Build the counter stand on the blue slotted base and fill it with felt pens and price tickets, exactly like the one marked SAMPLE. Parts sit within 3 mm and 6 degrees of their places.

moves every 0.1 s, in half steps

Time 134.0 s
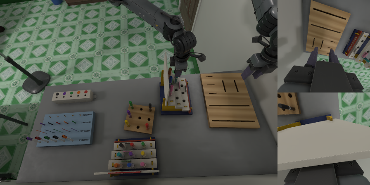C562 R534664356501600501504499600015e469583413 L611651338500600500400500498039e607580427

R500514502
hold
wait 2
R502500500500500500517
hold
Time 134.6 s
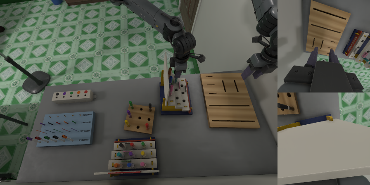C562 R534665357501600501504499600015e470583413 L611651339500600500400500498039e607580427

hold
hold
hold
hold
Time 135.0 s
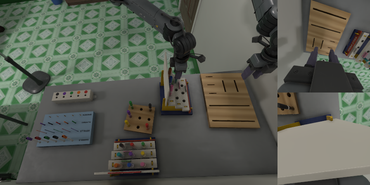C562 R534665357501600501504499600032e470583413 L611651339500600500400500498039e607580427

R500494500
R498470498
R496444496
R492422485
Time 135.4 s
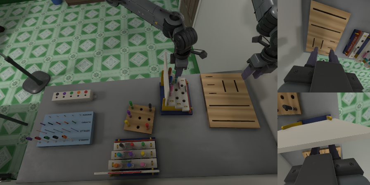C562 R534656356501600501504499600032e467582412 L611651339500600500400500498039e607580427

R487408472
R478404461498500502500
R469408456e478498479
R453418452500506500500e490498499
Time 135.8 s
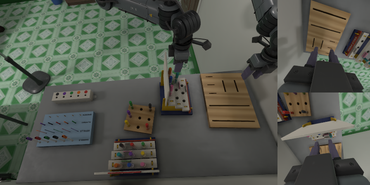C562 R528635347501600499504501600032e460582405 L611651338500600500400500498039e607580427

R443432455500512500500e493498505
R432458458498520500500
R428486459498528500500
R426520459500538500500
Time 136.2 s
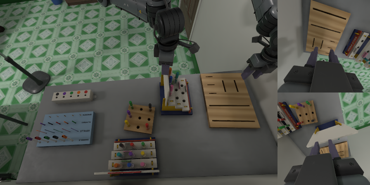C562 R513628338501600499522501597032e460581409 L611651339500600500400500498039e607580427

R425546453500546500500
R429562451498548502500
R433572450498550502500
R437576450500548500500
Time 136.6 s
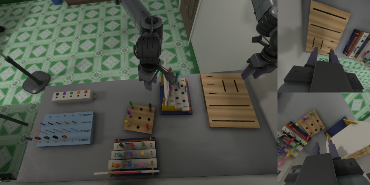C562 R497642327501600498556501583032e473583413 L611651339500600500400500498039e607580427

R439580455500542500500
R440584463500532502500
R439588471502522502500
R436586476502510502500
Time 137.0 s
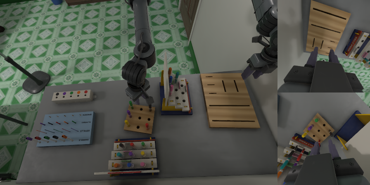C562 R484661319501600500573499568032e492586406 L611651339500600500400500498039e607580427

R434582478
R436574482
R439564485500500500500e499504454
R453546490
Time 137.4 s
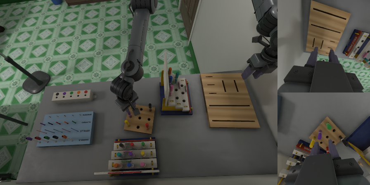C562 R470676316501600501573499568032e497587395 L611651338500600500400500498039e607580427

R466528494
R486514496
R496504498
hold
hold
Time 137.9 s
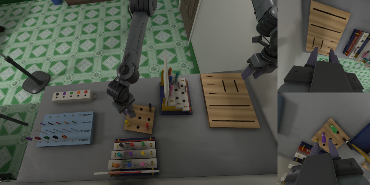C562 R467679315501600500573499568032e496587392 L611651339500600500400500498039e607580427

hold
R500520500
R500538502
R502540502
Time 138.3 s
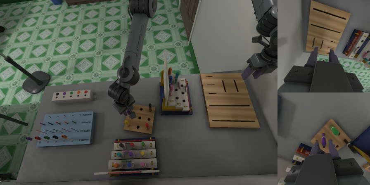C562 R467684316501600500573499568032e496587390 L611651338500600500400500498039e607580427

R502532500
R500518500
hold
hold
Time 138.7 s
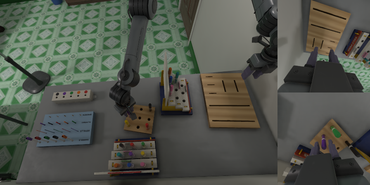C562 R467688316501600500573499568032e496587387 L611651339500600500400500498039e607580427

R500500500500500502468
hold
hold
hold
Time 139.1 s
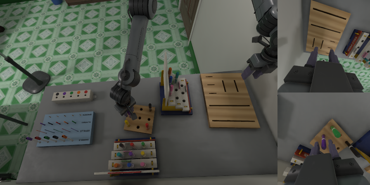C562 R467688316500600500573500568031e496587388 L611651339500600500400500498039e607580427

hold
hold
hold
hold
R500496500
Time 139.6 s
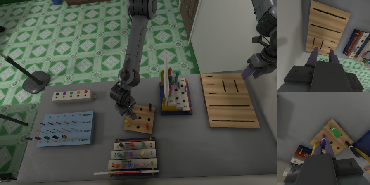C562 R467688316500600500573500568015e496587388 L611651339500600500400500498039e607580427

R500480500
R500464498
R504456498500500498500
R508450497
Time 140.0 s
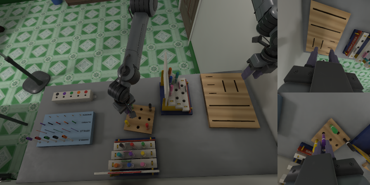C562 R467679315500600500573500568015e496587391 L611651339500600500400500498039e607580427

R527440491500496500500
R546430483500490500500
R555424476502484500500
R558422472502478500500
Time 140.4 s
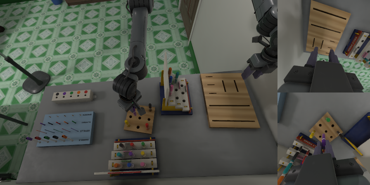C562 R477663311500600500567500575015e494587396 L611651339500600500400500498039e607580427

R564428471502472500500
R574442472502470498500
R586462474500468498500
R595478477500466498500
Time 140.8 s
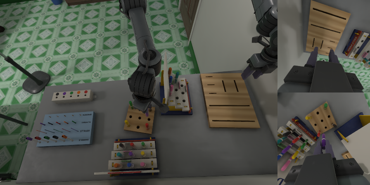C562 R495652305500600501547499588015e486587393 L611651338500600500400500498039e607580427

R602490486500464498500
R604496492500464500500
R600494506500466500500
R590486521500470498500
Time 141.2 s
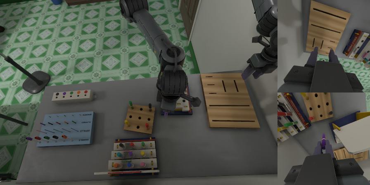C562 R518650305500600501522499598015e487587388 L611651338500600500400500498039e607580427

R578476543500474498500
R567470564500476498500
R553480577500480500500
R543498582500488500500
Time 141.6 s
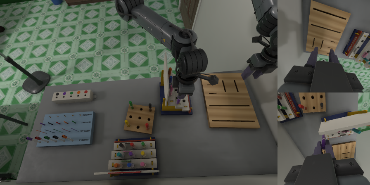C562 R531645320500600500505500600015e482587391 L611651339500600500400500498039e607580427

R530522584500494498500
R520540589
R506548583500500500500
R498546570e476490552
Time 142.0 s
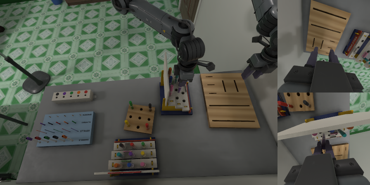C562 R535654338500600500504500600015e477586402 L611651339500600500400500498039e607580427

R494536550e483490540
R494526532e495494526
R500514514
hold
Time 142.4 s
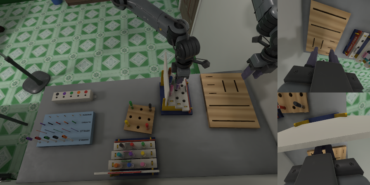C562 R534659344500600500504500600015e475585408 L611651339500600500400500498039e607580427

hold
hold
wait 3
R500506500
R500512502
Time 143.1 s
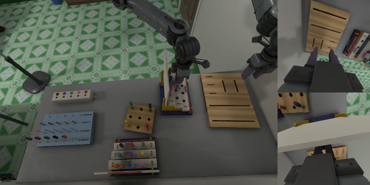C562 R534659344500600500504500600015e475585408 L611651339500600500400500498039e607580427

R500514502498500500500
R498516500
R498520500
R500522500
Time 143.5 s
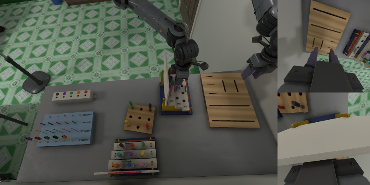C562 R534663344500600500504500600015e477585409 L611651339500600500400500498039e607580427

R500514502
hold
R500500500
hold
R502500498500500500517
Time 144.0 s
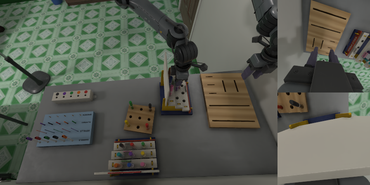C562 R534665344500600500504500600015e478585409 L611651339500600500400500498039e607580427

hold
R500500500
hold
hold
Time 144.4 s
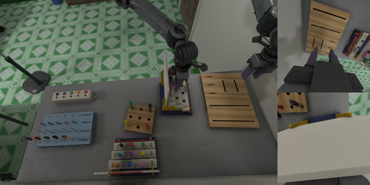C562 R534665344500600500504500600032e478585409 L611651339500600500400500498039e607580427

hold
R500496500
R500478500
R500460496
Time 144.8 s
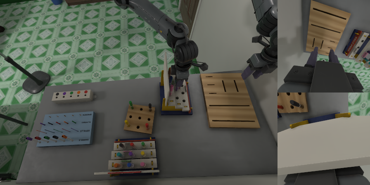C562 R534663344500600499504501600032e477585409 L611651339500600500400500498039e607580427

R501454478500502500500
R499456456502504502500
R498460431502510502500
R496462411500518502500
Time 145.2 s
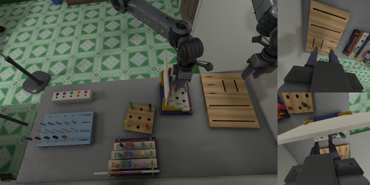C562 R534654337500600500506500600032e477586402 L611651339500600500400500498039e607580427

R487470404500524502500
R475478402500528502500
R458490409500530502500
R443500417500532504500
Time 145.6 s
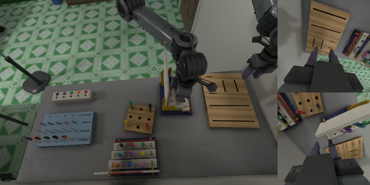C562 R528648314498600500528500596032e484587389 L611651338500600500400500498039e607580427

R432514428498534504500
R423526439498534502500
R418538460498532500500
R416548474498532500500
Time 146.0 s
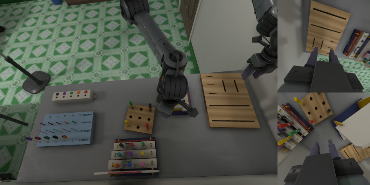C562 R512654300497600500552501585032e488587384 L611651338500600500400500498039e607580427

R418560492498530500500
R423566503498528500500
R418560511498524498500e513500510
R412548510498518498500e504500504
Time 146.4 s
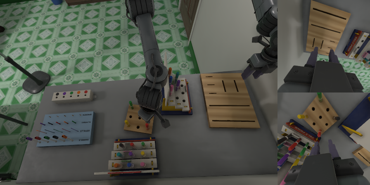C562 R494667300499600500569501572032e493587385 L611651339500600500400500498039e607580427

R405538507500512500500
R405530503500506498500
R411528502
R423530505
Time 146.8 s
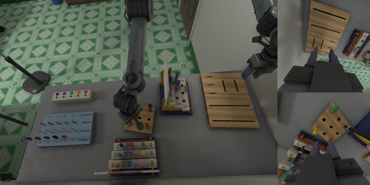C562 R473675301500600500573500568032e492586382 L611651338500600500400500498039e607580427

R445524506
R464516502498500500500
R482508502
hold
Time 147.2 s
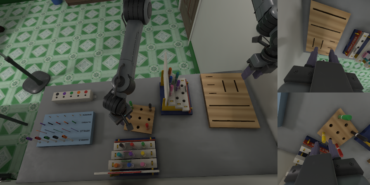C562 R464679302501600500573500568032e490586380 L611651338500600500400500498039e607580427

hold
hold
hold
R500520500
R502540500502500500500
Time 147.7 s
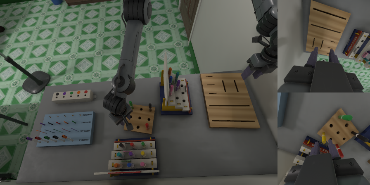C562 R464681302500600500573500568032e490586379 L611651339500600500400500498039e607580427

R502540500
R500532500500500500468
R500518500
hold
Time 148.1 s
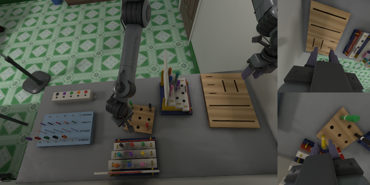C562 R464688302500600501573499568032e489586375 L611651339500600500400500498039e607580427

hold
R500500500
hold
R500498500
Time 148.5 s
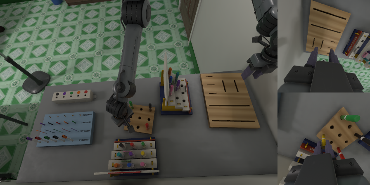C562 R464687302500600500573499568015e489586375 L611651339500600500400500498039e607580427

R500482500
R500462500
R502454500
R506448499500498500500e499504528
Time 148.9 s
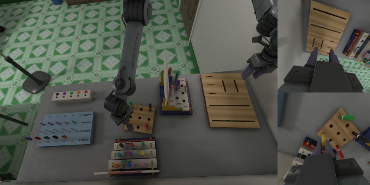C562 R464681302500600500573500568015e490586378 L611651339500600500400500498039e607580427

R527438497500490500500e498506534
R545426493500482500500e498504534
R560422489500472500500e493502529
R566422488500464500500e485502522
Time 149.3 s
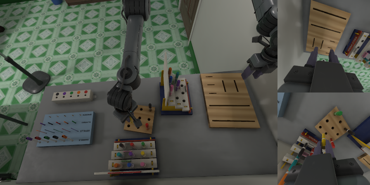C562 R473665300500600500564500577015e489587386 L611651339500600500400500498039e607580427

R576434489500458500500
R586448492500456500500
R595468501502456500500
R600484508502456500500
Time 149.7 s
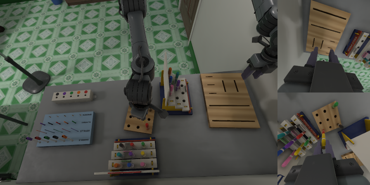C562 R492653299499600500535500594015e486587388 L611651338500600500400500498039e607580427

R603488514500458498500
R602484520500464498500
R599478530500472498500
R594474537500482498500
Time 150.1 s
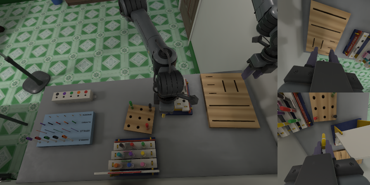C562 R515649304500600500508500600015e486587389 L611651338500600500400500498039e607580427

R587480548500490498500
R574488559
R554504571
R537522579
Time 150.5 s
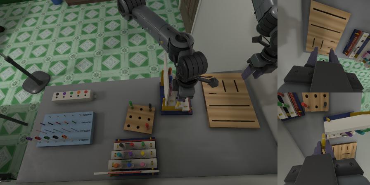C562 R531647317500600500503500600015e483587393 L611651338500600500400500498039e607580427

R519542575
R507552563
R501546542
R499534524
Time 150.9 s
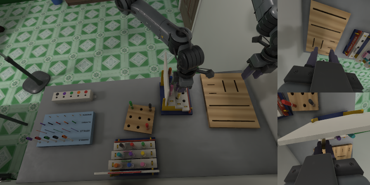C562 R534657331500600500503500600015e481587401 L611651339500600500400500498039e607580427

R499518508
hold
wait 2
R500500500
hold
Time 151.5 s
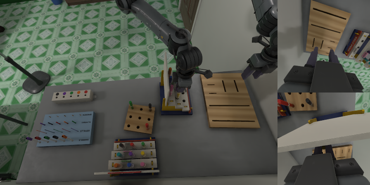C562 R534659332501600500503500600015e481586402 L611651339500600500400500498039e607580427

hold
R500506500
R502512500500500502500
R502516502
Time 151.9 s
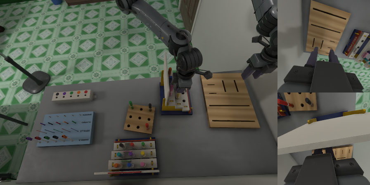C562 R534661332500600500503500600015e481586402 L611651339500600500400500498039e607580427

R500516500e498500498
R500518500
R498520500
R502514502
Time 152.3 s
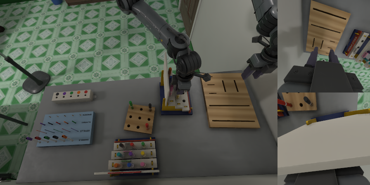C562 R534665332500600500503500600015e482587401 L611651339500600500400500498039e607580427

hold
hold
hold
hold
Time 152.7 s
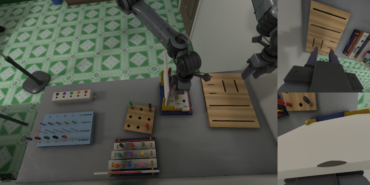C562 R534665332500600500503500600015e482587401 L611651339500600500400500498039e607580427

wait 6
R500502500500500500517
hold
hold
hold
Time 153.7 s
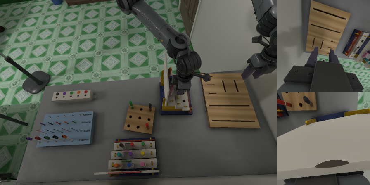C562 R534665332499600500503500600027e482587401 L611651339500600500400500498039e607580427

hold
hold
R500496498
R500480498
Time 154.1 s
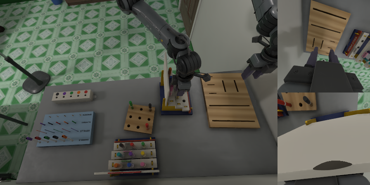C562 R534665332500600500503500600032e482587401 L611651339500600500400500498039e607580427

R500460498
R502454482500504500500
R505458458500508500500
R504460434500516502500
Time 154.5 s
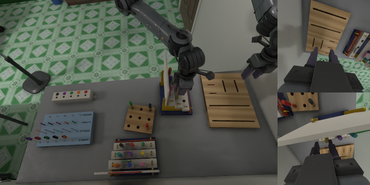C562 R535656327500600500506500600032e481587398 L611651339500600500400500498039e607580427

R492462416500524504500
R468472416500530504500
R446484425500534504500
R425498439498538504500
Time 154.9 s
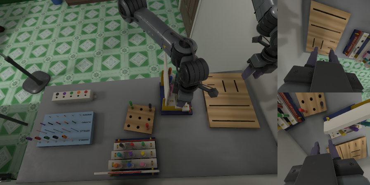C562 R528650310497600500528501596032e485587387 L611651338500600500400500498039e607580427

R415510448498540502500
R421526469498538500500
R433536488498534500500
R432550512498532500500
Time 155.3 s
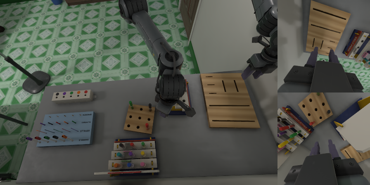C562 R511654302497600500554502584032e486587386 L611651338500600500400500498039e607580427

R430560530498534498500
R444566548500530496500e522498551
R465568560500522496500
R478564566500512498500
